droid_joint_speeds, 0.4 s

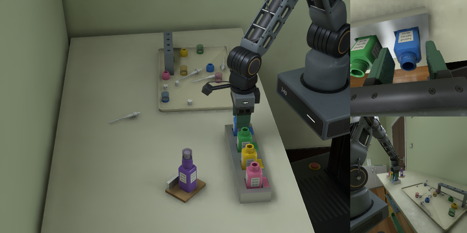R joints -22 20 112 -1 48 40, 445 153 86, 0 -1 -100, -30 -95 1, 52. Torso joints 408. Base. Camera 1086 1373 1082, -27 -76 -58, -93 36 -3

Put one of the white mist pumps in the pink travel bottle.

[0.25, -0.46, 0.10, 0.00, 0.36, 0.48, 0.78, 0.000, 0.000, 0.000, 0.000]
